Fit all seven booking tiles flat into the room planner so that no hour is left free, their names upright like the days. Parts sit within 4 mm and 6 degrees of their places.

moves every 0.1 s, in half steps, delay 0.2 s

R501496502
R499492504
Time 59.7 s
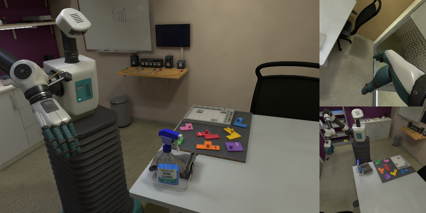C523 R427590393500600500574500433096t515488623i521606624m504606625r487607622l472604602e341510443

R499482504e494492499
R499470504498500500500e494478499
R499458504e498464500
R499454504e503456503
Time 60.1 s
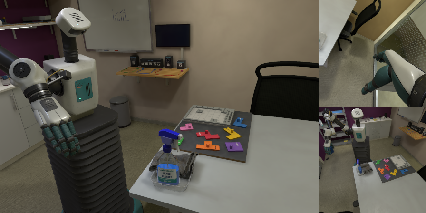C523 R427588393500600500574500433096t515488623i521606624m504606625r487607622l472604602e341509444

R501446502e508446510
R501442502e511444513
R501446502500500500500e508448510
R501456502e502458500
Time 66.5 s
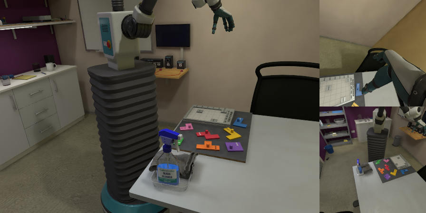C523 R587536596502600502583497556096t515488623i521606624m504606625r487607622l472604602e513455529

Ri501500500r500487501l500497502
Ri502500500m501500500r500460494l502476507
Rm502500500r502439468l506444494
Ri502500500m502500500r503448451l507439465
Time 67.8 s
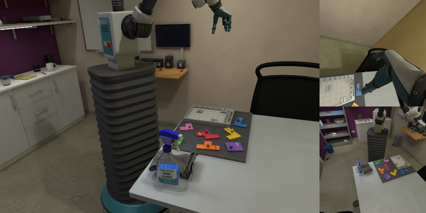C523 R587536596502600502583497556096t515488623i524605624m506606625r490540566l479539561e513455529

R506502483499500498500
R507502481
R507504479
R509506478
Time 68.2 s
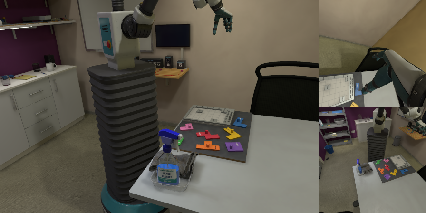C523 R589537594503600501583497556096t515488623i524605624m506606625r490540566l479539560e515458524

R510510474499502498500
R511512472
R513512470499502498500
R515514471499502496500
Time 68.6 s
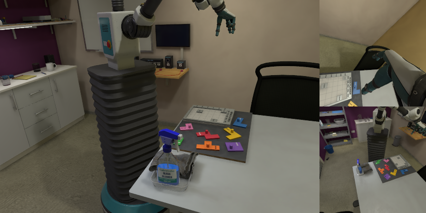C523 R591539588504600501583496556096t515488623i524605624m506606625r490540566l479539560e518466515

R513518470499502496500
R513522470499502496500
R515524471499504496500
R515526473499504498500
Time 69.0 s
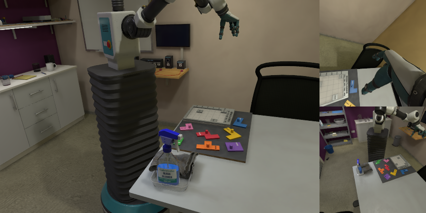C523 R594543581506600500584495554096t515488623i524605624m506606625r490540566l479539560e521479504

R512528474499506498500
R512530476499506496500
R511534478499506496500
R511536480499508498500
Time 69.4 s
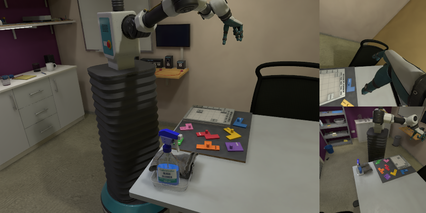C523 R598549574508600500585493552096t515488623i524605624m506606625r490540566l479539560e524496496

R508538483500510498500
R507538487500510498500
R504538491500510500500
R503538495500510500500e499594512
